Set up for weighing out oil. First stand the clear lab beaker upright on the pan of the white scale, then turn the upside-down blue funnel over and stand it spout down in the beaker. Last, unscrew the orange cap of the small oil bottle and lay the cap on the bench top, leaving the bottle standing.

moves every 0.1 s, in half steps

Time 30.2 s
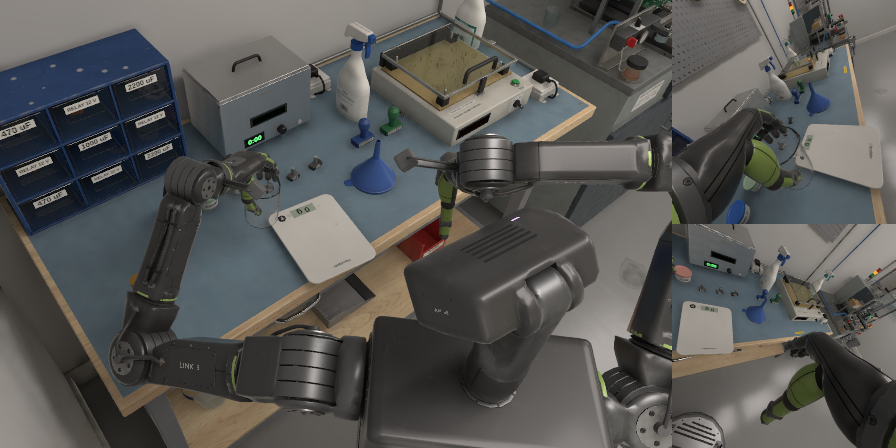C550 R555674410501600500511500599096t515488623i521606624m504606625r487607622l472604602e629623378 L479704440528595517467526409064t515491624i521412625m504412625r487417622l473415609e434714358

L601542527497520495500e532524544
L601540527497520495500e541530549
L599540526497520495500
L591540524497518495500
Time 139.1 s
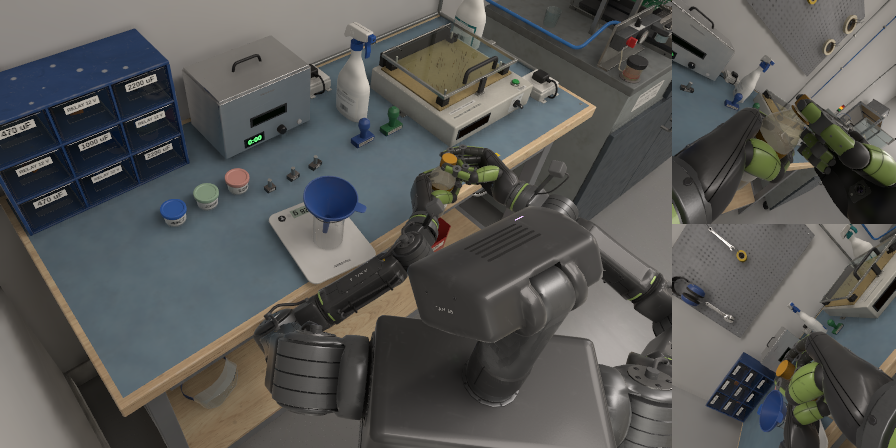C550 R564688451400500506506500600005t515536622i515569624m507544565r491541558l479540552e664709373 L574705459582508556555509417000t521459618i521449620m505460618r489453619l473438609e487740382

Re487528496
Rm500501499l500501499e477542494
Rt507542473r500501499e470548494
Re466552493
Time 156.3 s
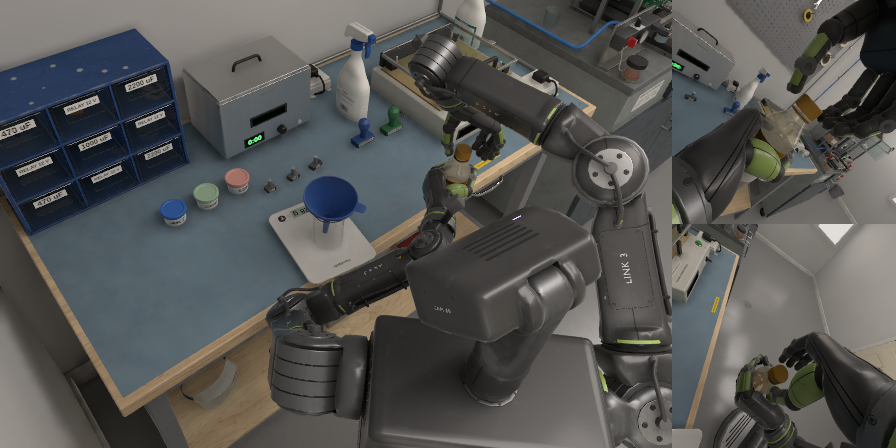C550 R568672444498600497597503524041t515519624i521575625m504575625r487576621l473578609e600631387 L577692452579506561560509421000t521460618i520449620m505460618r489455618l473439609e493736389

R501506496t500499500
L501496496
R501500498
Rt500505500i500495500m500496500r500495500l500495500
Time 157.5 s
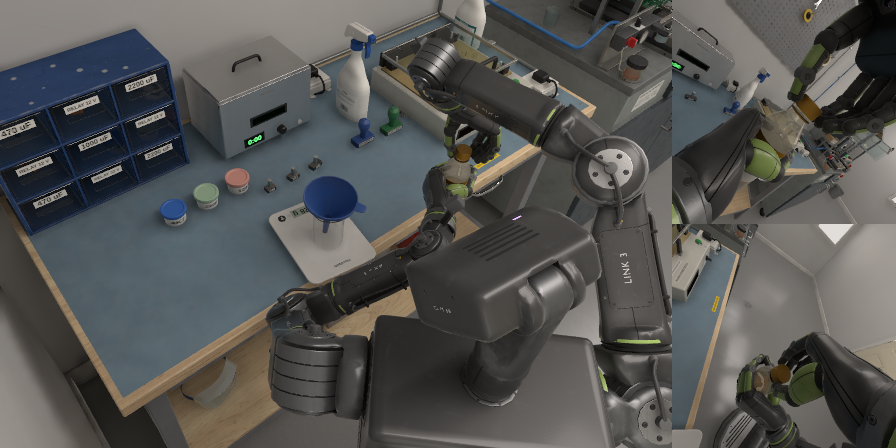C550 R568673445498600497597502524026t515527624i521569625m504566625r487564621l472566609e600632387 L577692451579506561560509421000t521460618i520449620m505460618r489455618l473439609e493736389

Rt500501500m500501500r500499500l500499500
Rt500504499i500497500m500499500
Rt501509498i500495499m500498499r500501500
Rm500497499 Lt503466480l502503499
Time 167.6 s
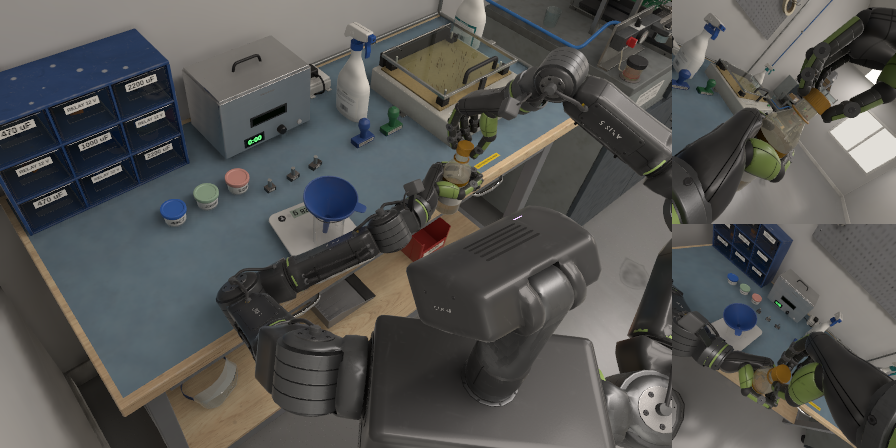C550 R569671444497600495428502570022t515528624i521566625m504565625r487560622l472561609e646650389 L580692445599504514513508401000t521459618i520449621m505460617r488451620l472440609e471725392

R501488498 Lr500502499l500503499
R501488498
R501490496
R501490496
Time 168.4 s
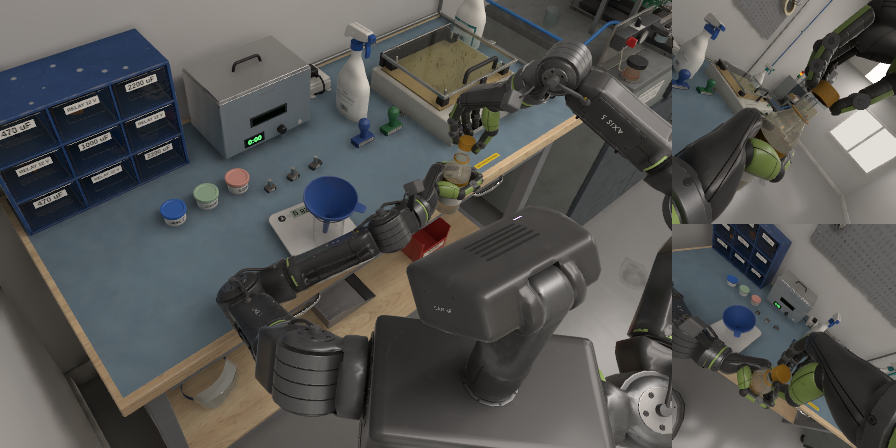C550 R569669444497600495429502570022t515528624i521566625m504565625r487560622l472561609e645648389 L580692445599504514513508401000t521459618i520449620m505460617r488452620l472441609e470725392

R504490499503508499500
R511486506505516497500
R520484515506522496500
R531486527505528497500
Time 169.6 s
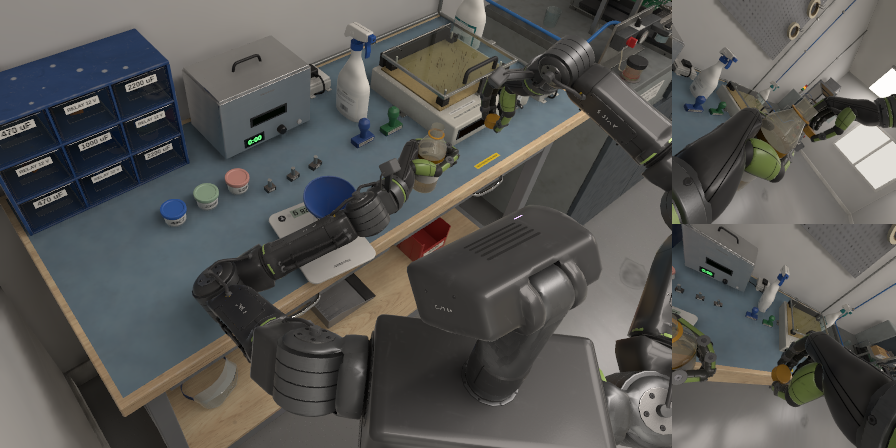C550 R586673466500600500471500596022t515528624i521566625m504565625r487560622l472561609e643648389 L566680449598503522521510403000t521459618i520449620m505460617r488450621l472440609e459716391

R493558534500510500500 L410462512502484501500
R493558534500510500500 L403476513502482501500e437474460
R493558534500508500500 L399488511500480500500e436474452
R492558531502508501500 L398494509500478500500e440478445
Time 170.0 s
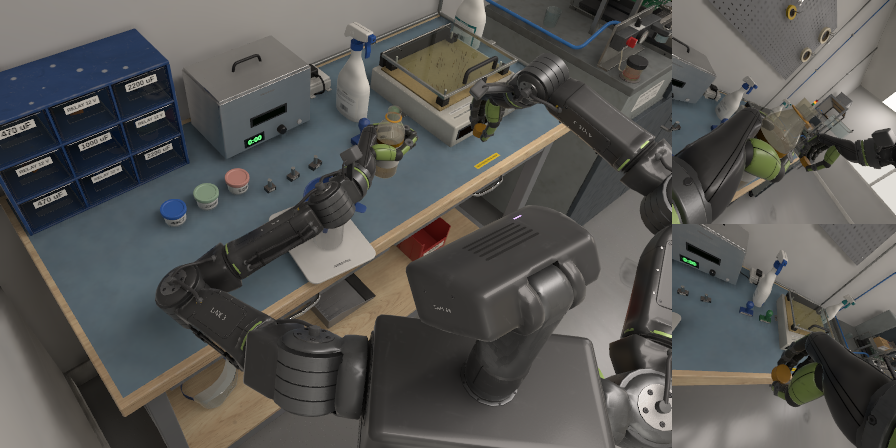C550 R585688475500600499479501598022t515528624i521566625m505565625r487560622l472561609e639654394 L543674453593503535535511407000t521459618i520449620m505460617r488450621l472440609e446709383

R490556530502508501500 L398496509500478500500e445478442
R487556525 L398498509500478500500e447478438
R481558521500504500500 L398498511502478501500e449472437
R474556517 L398498509502478501500
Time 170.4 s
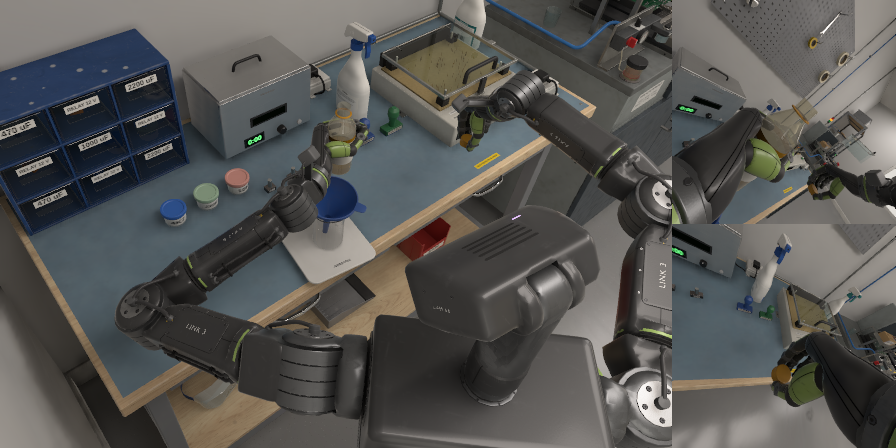C550 R581700482500600500483500599022t515528624i521566625m505565625r487560622l472561609e633660397 L520674456586503550550511414000t521459618i520449620m505460617r488450621l472440609e434704369

R472558514 L399502505500478500500
R470556513 L402506497500478500500
R471554512 L408510493500480500500e472472436
R475548511 L421512491500482500500e479480443
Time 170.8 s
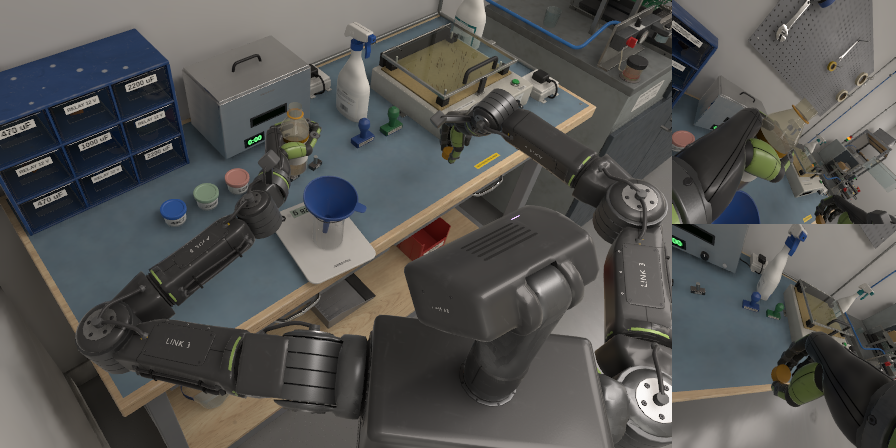C550 R574713485500600500484500599022t515528624i521566625m505565625r487560622l472561609e627666400 L498676457577503563563511423000t521459618i520449620m505460617r488450621l472440609e426696354

R478542510 L432514488500484500500e489500450
R480540508 L437514488500484500500e500530456
R476548509 L425518486500482500500e512566451
R471552512 L411522481502480501500e519576443
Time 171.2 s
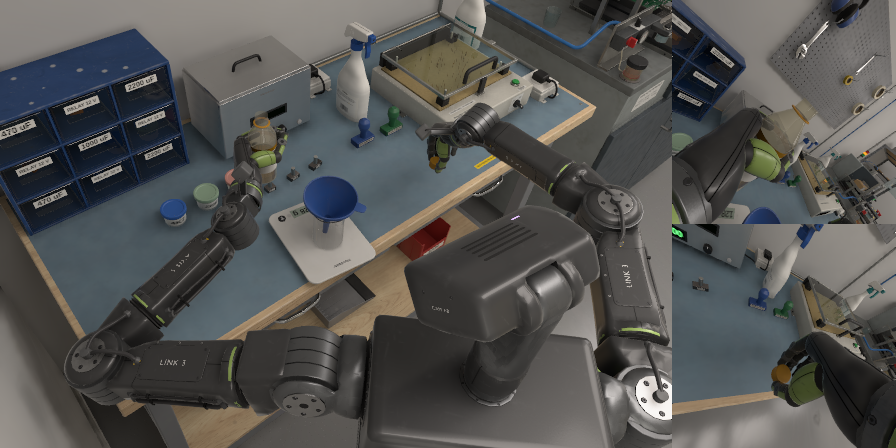C550 R569723488500600500484500599022t515528624i521566625m505565625r487560622l472561609e620672402 L481680455568503573572511432000t521459618i520449620m505460617r488450621l472440609e426702344

R472554510 L408526474502478501500
R479552508 L414530466500478500500r500501499l499502500
R485546506 L425536452500480500500
R493542502 L433542440500482500500
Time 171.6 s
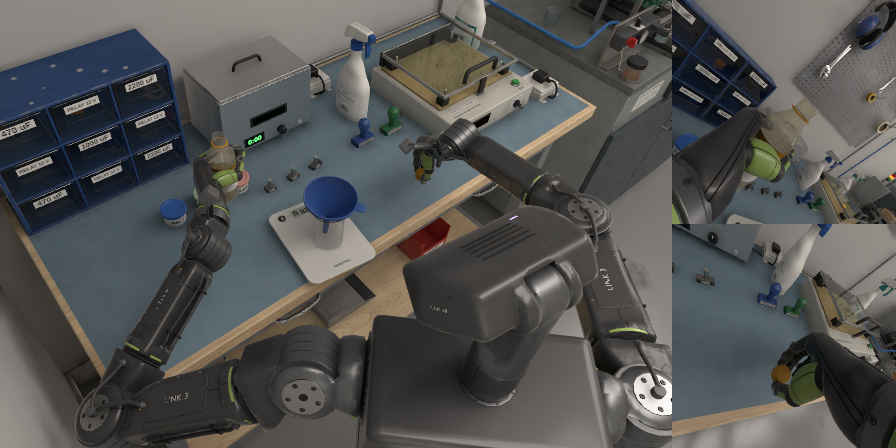C550 R564735490500600500484500599022t515528624i521566625m505565625r487560622l472561609e612679403 L461688449556503583582511444000t521459618i520449620m505460617r488451620l471441609e431714328

R498538499 L438544433503482499500r500502499l501503500e539542414
R501536498 L440546432503482499500e543534413
R501532496e490528499 L440546432501484498500e548530417
R503526497 L440546432500484500500t500467480r500499500e553526421
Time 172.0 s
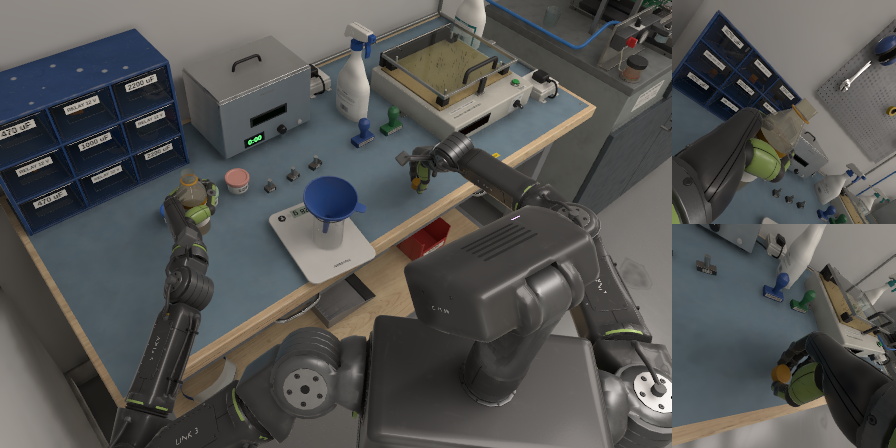C550 R563742491500600500484500599022t515528624i521566625m505565625r487560622l472561609e610684403 L449696437546503589588512454000t521459618i520449620m505460617r488453619l471441609e438721312

R499490496 L499496496500500500500t502465478i499520490l502504499
hold
Lr501502499
R502498494
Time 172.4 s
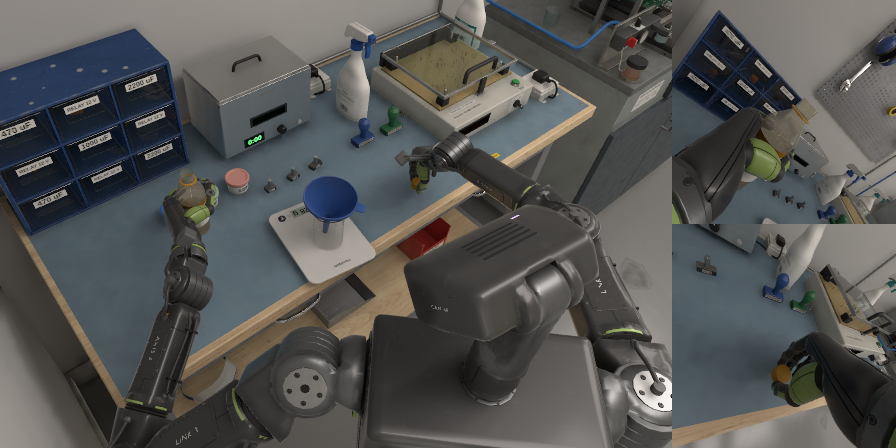C550 R563742491500600500484500599022t515528624i521566625m505565625r487560622l472561609e610684403 L448696437546503589588512454000t521459617i521448621m505460617r488452620l472441609e438721312

hold
hold
Le514526509
L501496498e529546514
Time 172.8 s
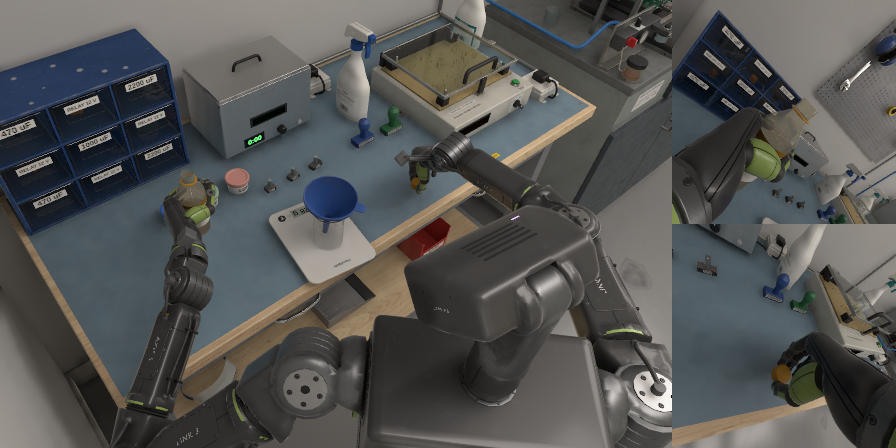C550 R563742491500600500484500599022t515528624i521566625m505565625r487560622l472561609e610684403 L448696437546503589588511454000t521459617i521448621m505460617r489454619l472441609e440723313

Le534550518
L503494499e536548520
Le541550522
L503494497501498503500e544550525
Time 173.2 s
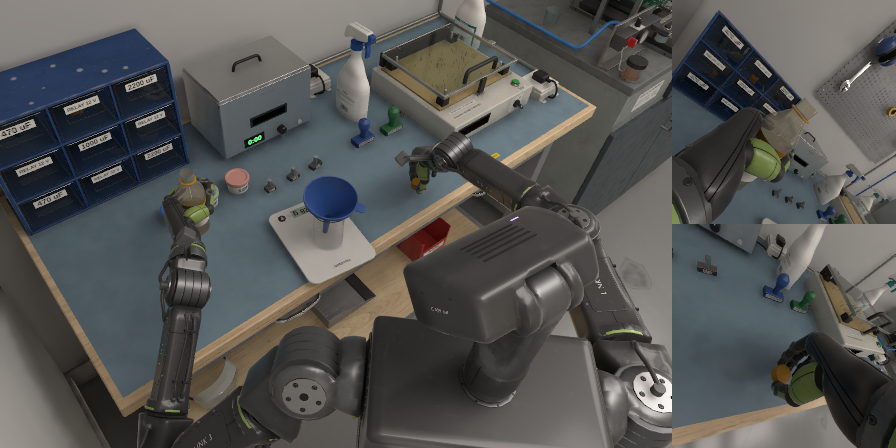C550 R563742491500600500484500599022t515528624i521566625m505565625r487560622l472561609e610684403 L448696437546503589588511454000t521459617i521448621m505460617r489454619l472441609e448734317

L501494496e549550531
Lt502466479i499521489r500501500l500502500e555550539
L501494498e559548545
Le565546553
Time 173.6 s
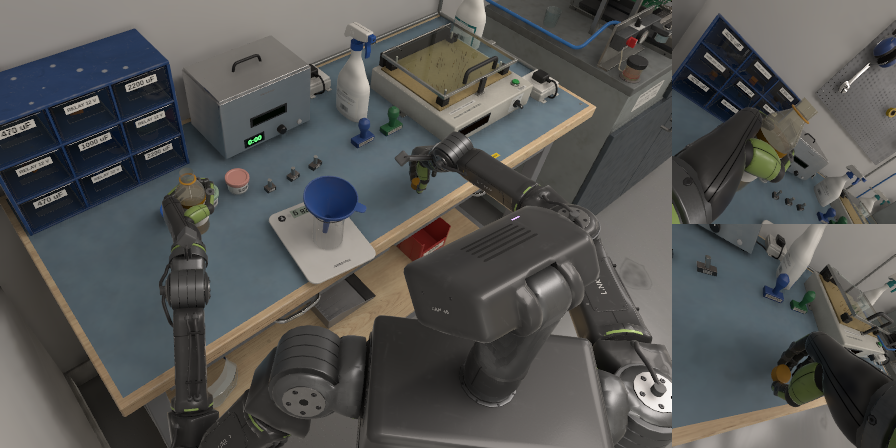C550 R563742490500600500484500599022t515528624i521566625m505565625r487560622l472561609e610684403 L448696437545503589588512455000t521459617i520448621m505460617r489454619l471441609e460745325

L503494497r499499501l501503499e563540552
Le537522533
Lr499497501
Lr500496501
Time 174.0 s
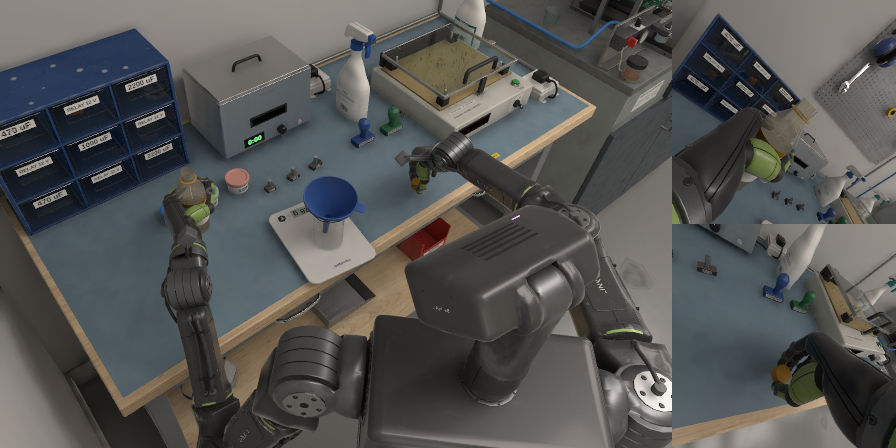C550 R563742491500600500484500599022t515528624i521566625m505565625r487560622l472561609e610684403 L449696437545503589588511455000t521459617i520448621m505460617r488453620l471442609e469750332

hold
Lr500501499l500501500
L499500496i499522489r501505498
R503500497 L493506489
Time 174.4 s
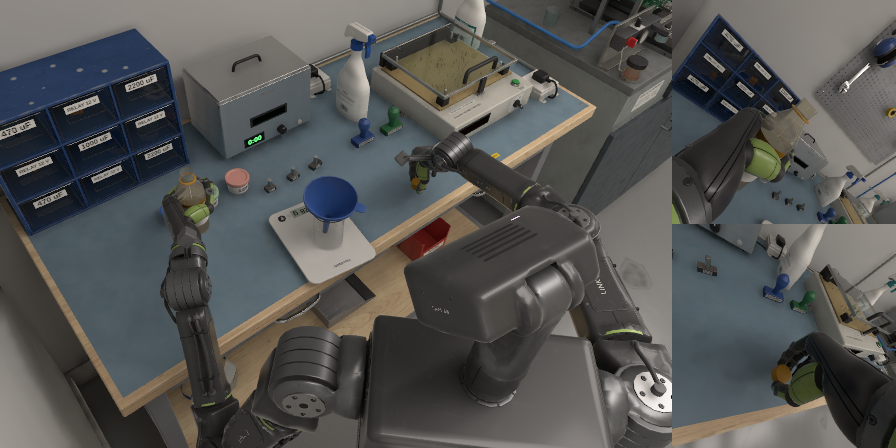C550 R563742491500600500484500599022t515528624i521566625m505565625r487560622l472561609e610684403 L448696437545503589588511455000t521459617i520448621m505460617r488451620l471442609e469750331

R503504497 L484516478502500501500
R503508497 L474528464t501466479r500499501
R503510497 L463542452501498498500
R503512497 L455552443
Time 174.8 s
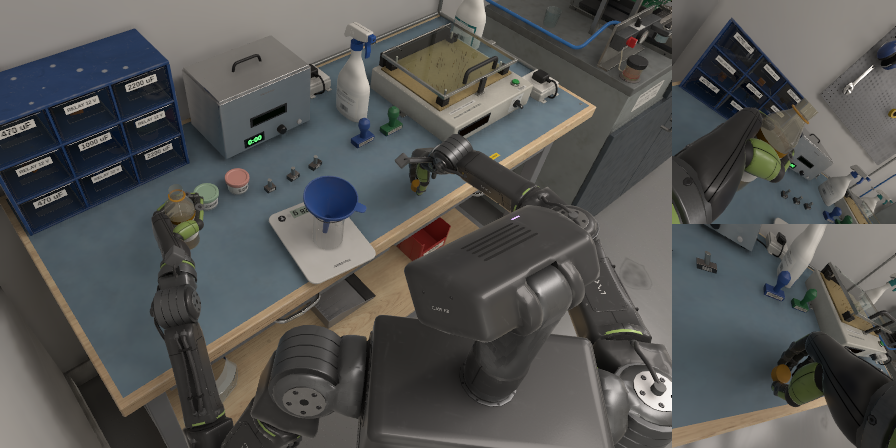C550 R563744491500600500484500599022t515528624i521566625m505565625r487560622l472561609e610685403 L443703430545503589589512455000t521459617i521448621m505460617r489454619l471441609e468749320

R505510497 L452560440501496498500i499522488r499498500
R503506497 L452566440e492462409
R503502497 L458564448500494500500e498466430
L465558459500494500500r501503499e513486460
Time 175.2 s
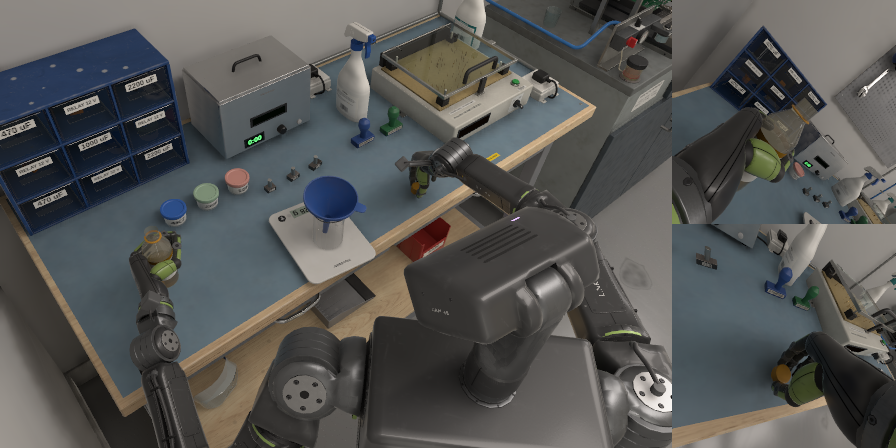C550 R563746490500600500484500599022t515528624i521566625m505565625r487560622l472561609e609686403 L434715419543502590589511457000t521459617i520448621m505460617r488452619l471441609e467741301

L476546471500496500500e527506488
R503500499 L485530480e527514502
L495514490500498500500r499500500e516510503
Lr499498501e506504502
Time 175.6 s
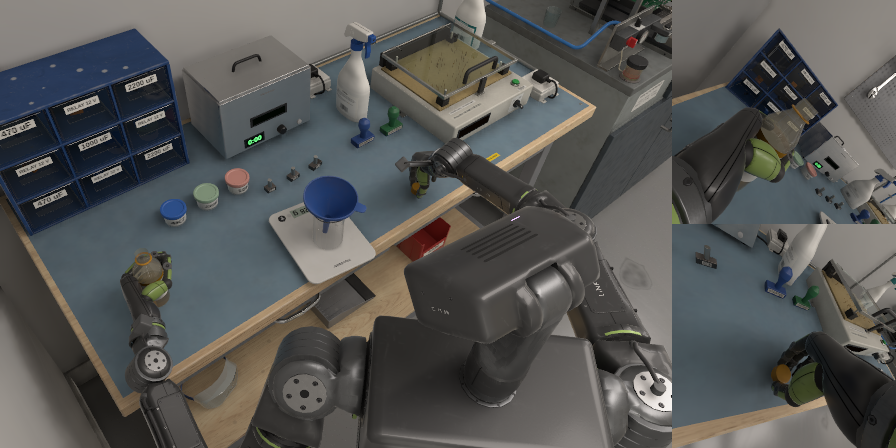C550 R564747491500600500484500599022t515528624i521566625m505565625r487560622l472561609e609686403 L429724413541502591591511460000t521459617i520448621m505460617r489455618l471441609e473743299

L503498497
Lr500497502
hold
hold
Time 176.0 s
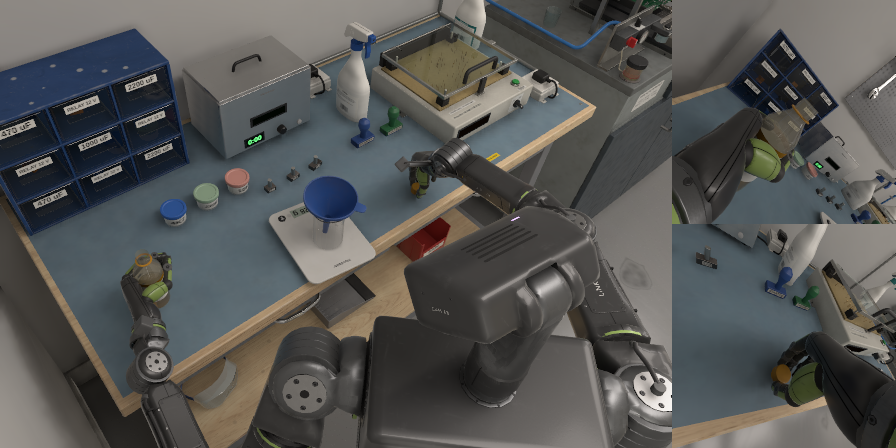C550 R563746491500600500484500599022t515528624i521566625m505565625r487560622l472561609e609686403 L429725413540502591591511460000t521459617i520448621m505460617r488452620l471441609e473743300

hold
hold
L503496499
hold
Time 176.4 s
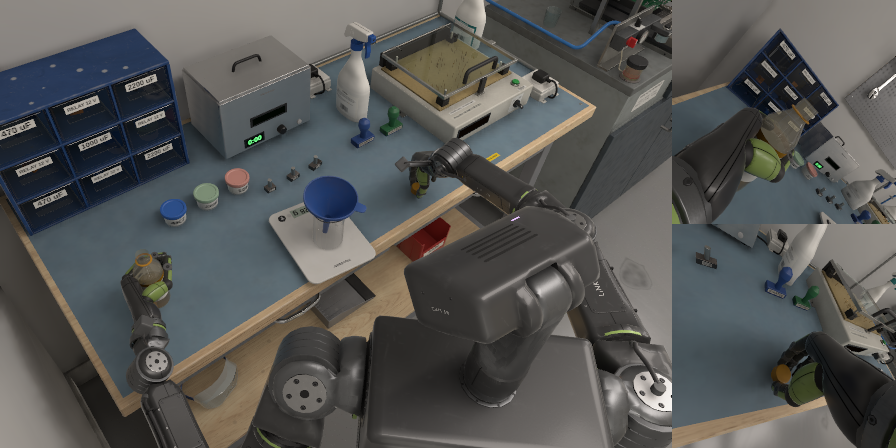C550 R563746491500600500484500599022t515528624i521566625m505565625r487560622l472561609e609686403 L429725413540502591591511460000t521459617i520448621m505460617r488451621l471441609e473743300

hold
hold
L501502496
L500508494499500502500
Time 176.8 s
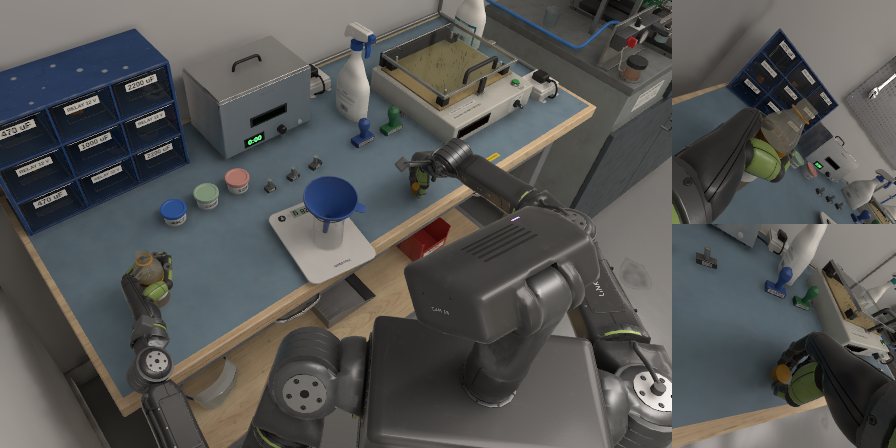C550 R563746491500600500484500599022t515528624i521566625m505565625r487560622l472561609e609686403 L429725413540502591591511460000t521459617i520448621m505460617r488451621l471441609e473743300

L497518491
L493526489
L491530489
L494530487
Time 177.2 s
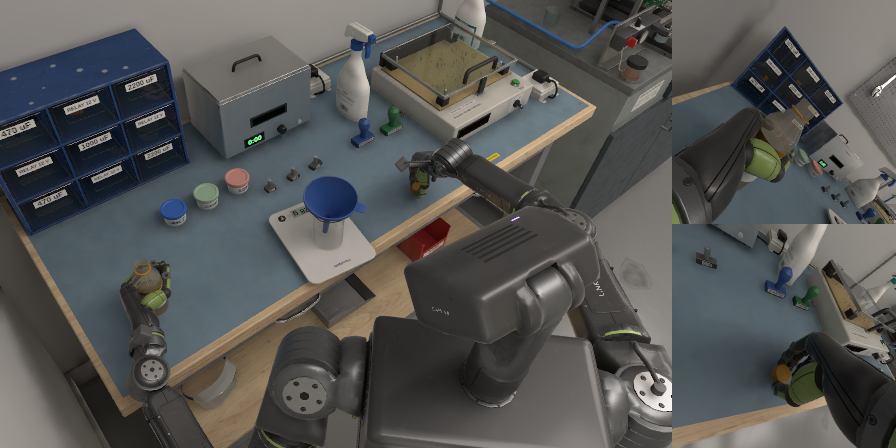C550 R564746491500600500484500599022t515528624i521566625m505565625r487560622l472561609e609686403 L427731411540502591591512460000t521459617i520448621m505460617r488451621l471441609e478747302

L497522491
L498514493497500501500
hold
hold
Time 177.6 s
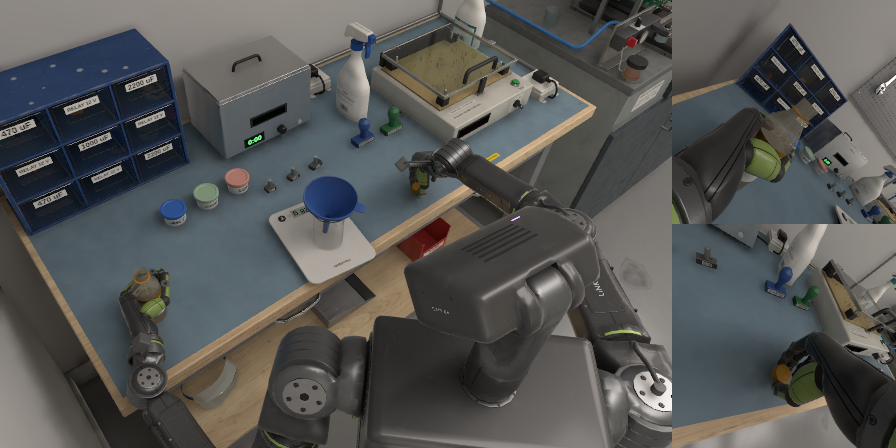C550 R563746491500600500484500599022t515528624i521566625m505565625r487560622l472561609e609686403 L426735410540503591591512460000t521459617i520448621m505460617r488451621l471441609e480748304

hold
L501498498
L501502498
L503506499
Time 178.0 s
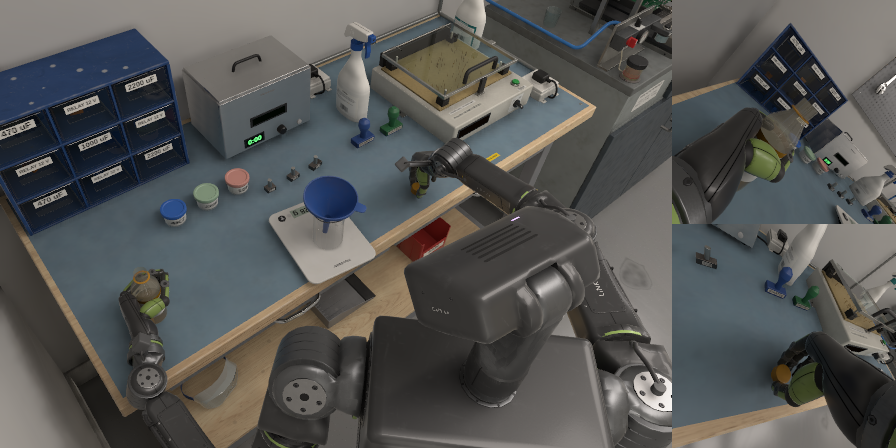C550 R563746491500600500484500599022t515528624i521566625m505565625r487560622l472561609e609686403 L426735410540503591591512459000t521459617i520448621m505460617r488451621l471441609e480748304

L503506497
L501506496i499523488r500499500l500502500
L501508498
L501496498
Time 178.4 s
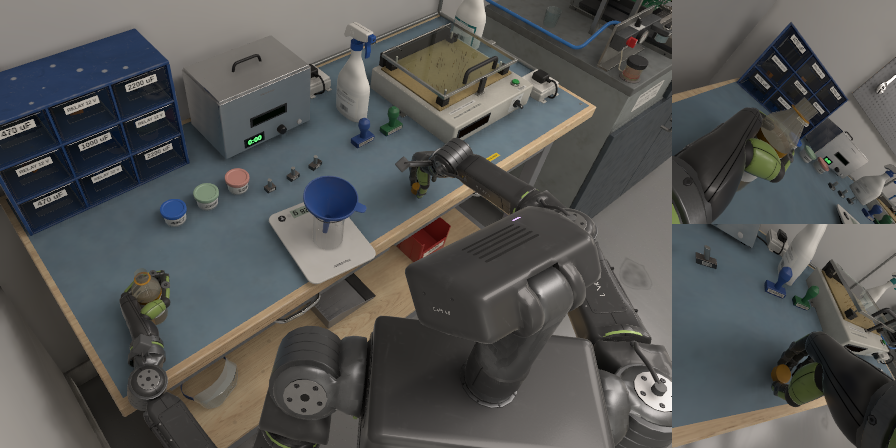C550 R564746490500600500484500599022t515528624i521566625m505565625r487560622l472561609e609686403 L426736410541503591591512459000t521459617i520448621m505460617r488451621l471441609e481748305

Lr500503499
hold
hold
Li499523487r500497501
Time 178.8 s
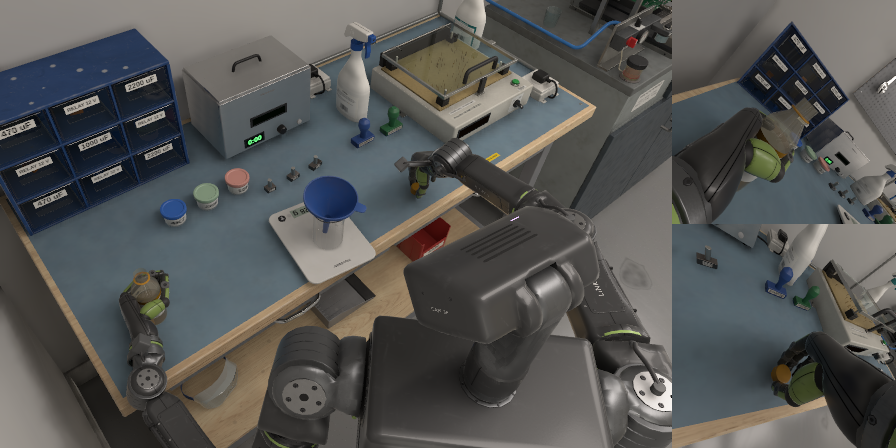C550 R563747491500600500484500599022t515528624i521566625m505565625r487560622l472561609e609686403 L426736410540504591591511459000t521459617i520448621m505460617r488453620l471441609e481748304

hold
R503498497
R501502498 Lr500502499
R501506498 Lr500504498
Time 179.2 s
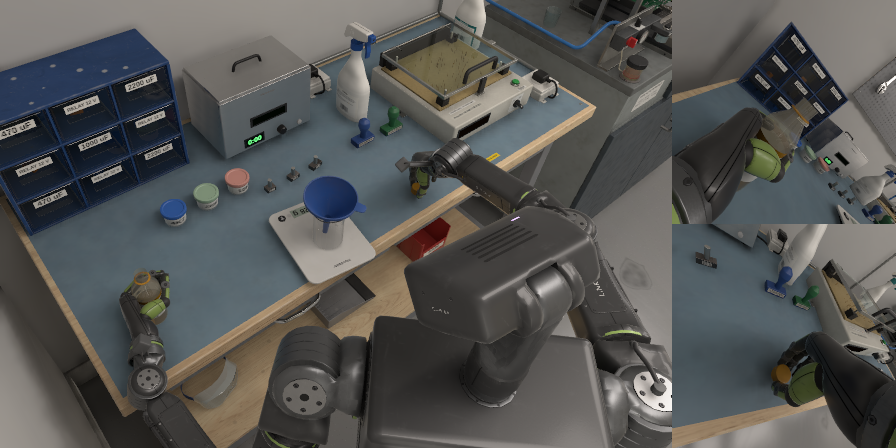C550 R564747491500600500484500599022t515528624i521566625m505565625r487560622l472561609e609686403 L426736410540503591591512459000t521459618i520449621m505460617r488450621l471441609e481748304

R501508496
R503506497 Lr500500499
R503506499 Lr500498501
R503508499
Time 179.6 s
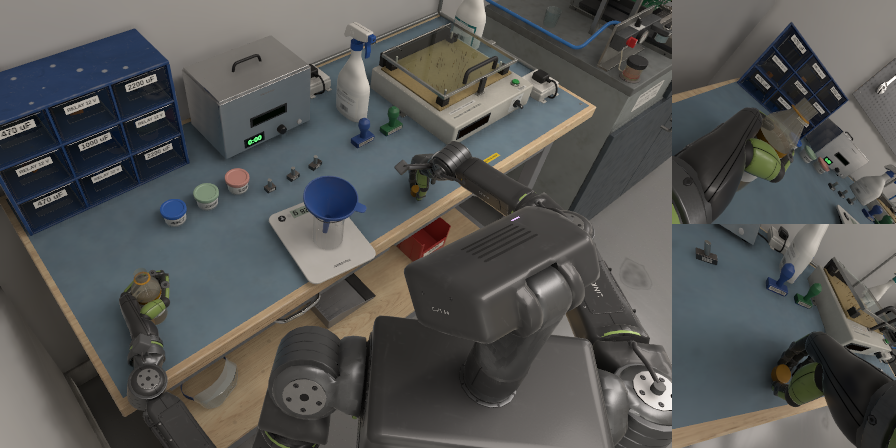C550 R564749491500600500484500599022t515528624i521566625m505565625r487560622l472561609e609688402 L426736410540503591591512459000t521459618i520449621m505460617r488453619l471441609e481748304

R501508496 Lr501502499
R501506496
R501498496t502515495i500492498m499495498
hold
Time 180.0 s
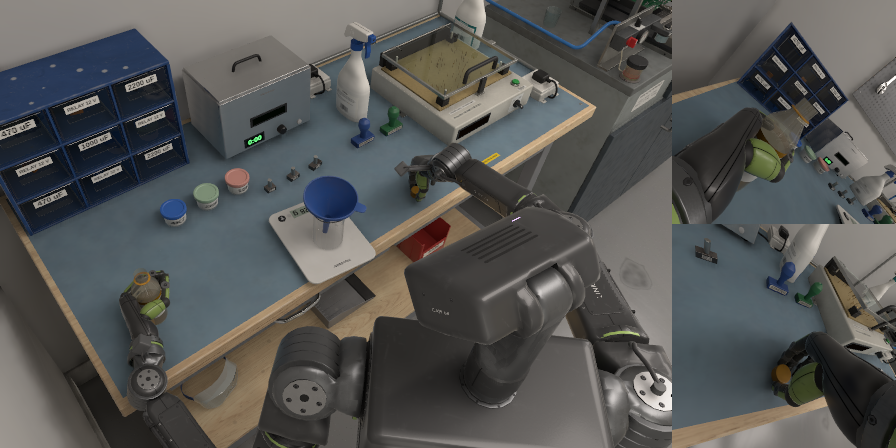C550 R564750490500600500484500599022t515528624i521566625m504565625r487560622l472561609e608688402 L426736410540503591591512459000t521459618i520449621m505460617r489454618l471441609e481748304

hold
Rt501514496
hold
hold
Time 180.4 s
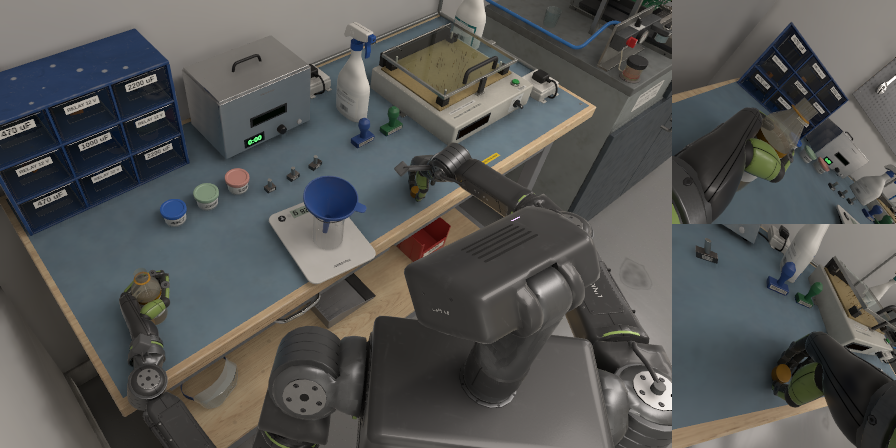C550 R564750490500600500484500599022t516529624i521566625m503564625r487560622l472561609e608688402 L426736410540503591591512459000t521459618i520449621m505460617r489454618l471441609e481748304

Rt500509498i500495499m501497499 Lt500478489i500514493l501502500
Rt500502500i500499500m500499500 Lt500496499i500502499l500501500
Rt500498500i500502500m500502500r500502500l500502500 Lt500501500i501498500m500498500r500498500l500498500
Rt500497500i500504500m499504500r500504500l500504500 Lt500502500i502496501m500496501r500496500l500497500
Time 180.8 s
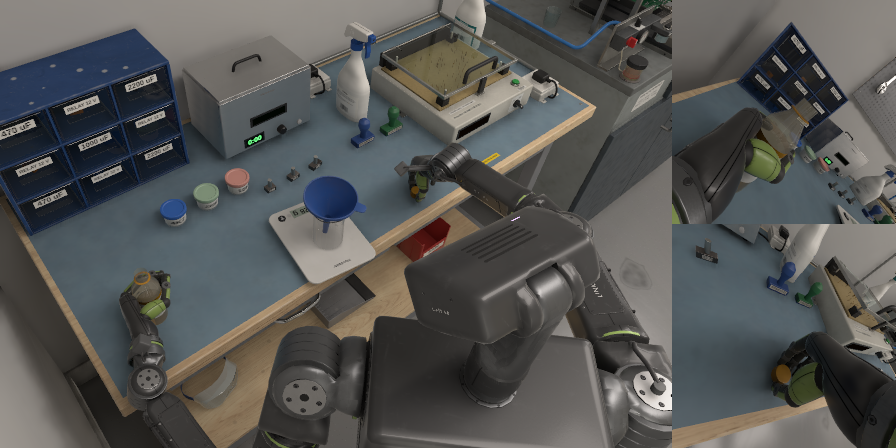C550 R564750490500600500484500599024t516527624i521567626m503565625r487560622l472561609e608688402 L426736410540503591591512459000t521463619i519447621m505459617r489454618l470440609e481748304

Rt500493500i500508500m500509500r500512500l500510500 Lt499507501i501491502m499487503r500487502l500490500
Rt500488500i500513500m500512500r500517500l500515500 Lt496525505i501473504m499469507r500471503l502474499
Rt500491500i500513499m501509500r500513500l500514500 Lt494542504i501454502m499456507r499464504l504460493
Ri500510499r500508500l500510500 Lt494552498i501451498m500453505r499459502l500469494
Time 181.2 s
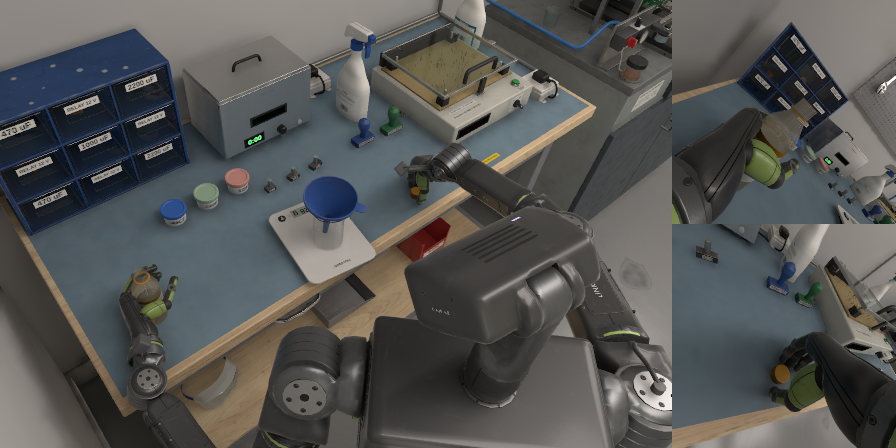C550 R564750490500600500484500599046t516517624i521579625m503576625r487576622l472576609e608688402 L426736410540504591591512459044t518485624i521420626m504430624r489428622l471415609e481748304

Ri500502500 Lt497527499i500476499r499474501l501485496
Ri500497500 Lt501508500m500483500r499482499
Rm500501500 Lt501495502i500505502m500494499r500492499l501499500
Ri500496500 Lt500496501r500495499l500498499
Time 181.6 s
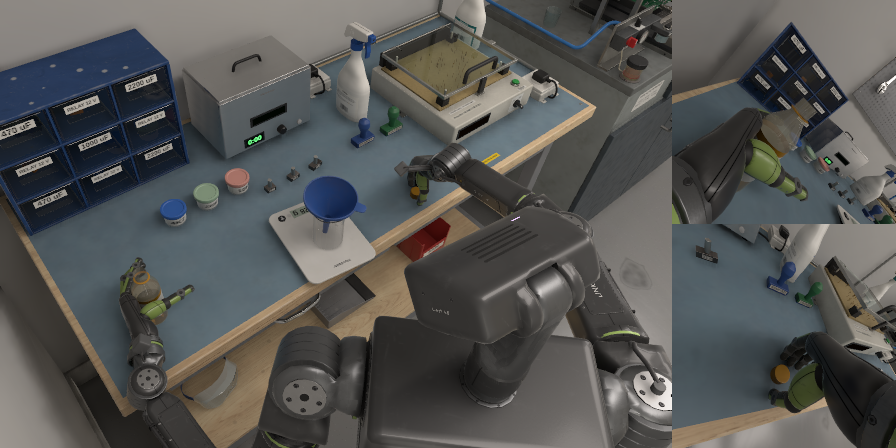C550 R564750490500600500484500599048t516516624i521580625m504577625r487578622l472580609e608688402 L426736410540504591591512459096t516512623i521396624m504398626r488398622l472399604e481748304

R501496498m501501500 Lt499497501m500498500
R501490498 Lm500499500
R501482498
R503472497
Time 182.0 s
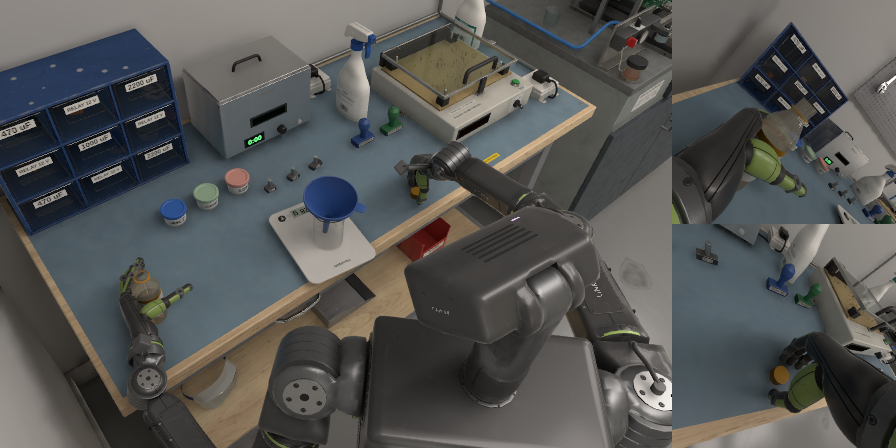C550 R563748491500600500484500599047t516516624i521577625m505578625r487578622l472580609e609687403 L426736410540504591591512459096t515509624i521397625m504397625r488397622l472397603e481748304

R505460497m499500500
R508446496
R509436492
R514424490
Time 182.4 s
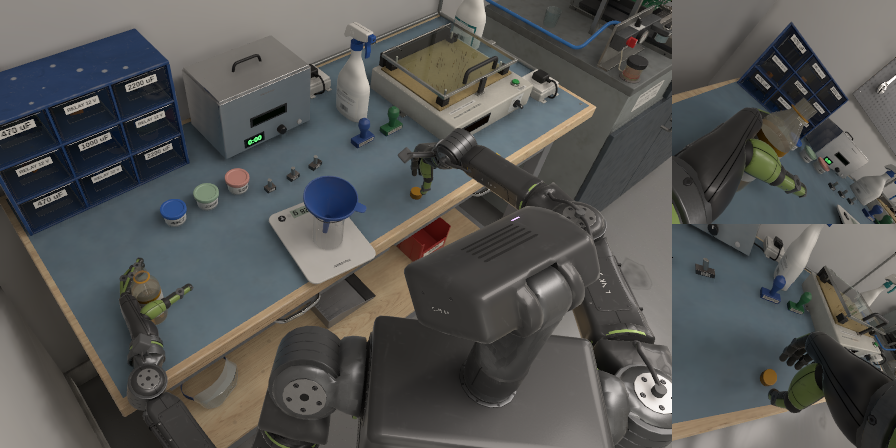C550 R564740490500600500484500599047t516516624i521577625m504578625r487578622l472580609e612681403 L426736410540504591591512459096t515509624i521397625m504397625r488397622l472397603e481748304

R517420487 L501496496
R517426487 L499496491
R514440488 L495496484
R511456491 L490494473
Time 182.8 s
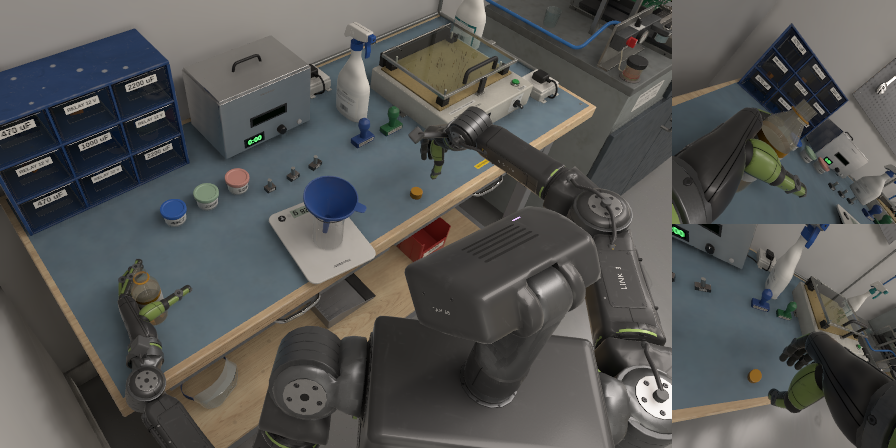C550 R568723488500600500484500599047t516516624i521577625m504578625r487578622l472580609e619673403 L426736409540504591591512459096t515509624i521397625m504397625r488397622l472397603e481748304

R506472494 L486492466
L484492459
L482490452
R503498499 L481488450
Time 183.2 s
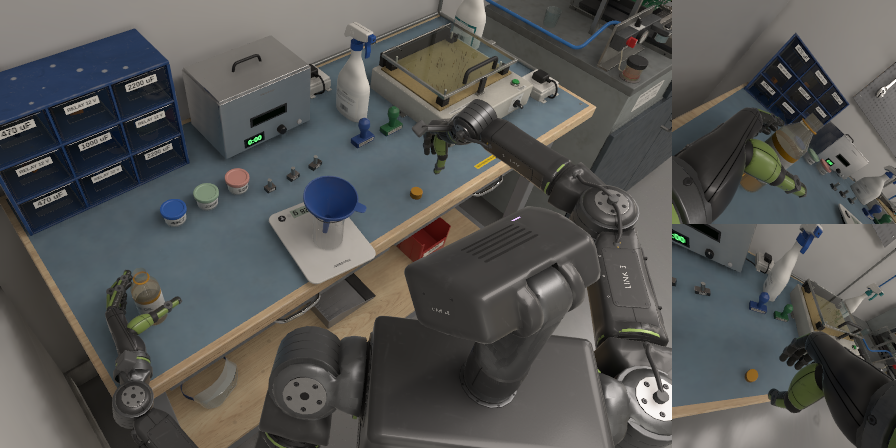C550 R568720487500600500484500599047t516516624i521577625m504578625r487578622l472580609e619671402 L422734400540504591591511459096t515509624i521397625m504397625r488396622l472397603e482747300

L480484451
L480474453
L483460456
L487450464
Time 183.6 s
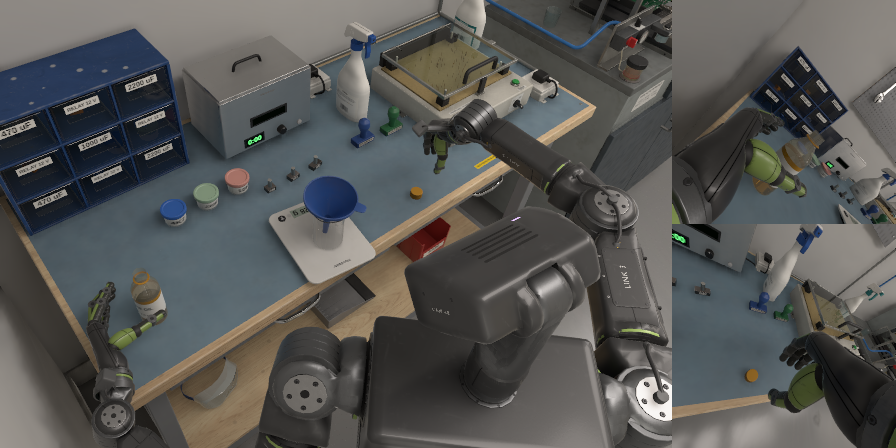C550 R568720488500600500484500599047t516516624i521577625m504578625r487578622l472580609e619671402 L417729391540504591591512460096t515509624i521397625m504397625r488396622l472397603e481744295

R503498497 L490452472
L494460481
L497474489503500499500
L501486496
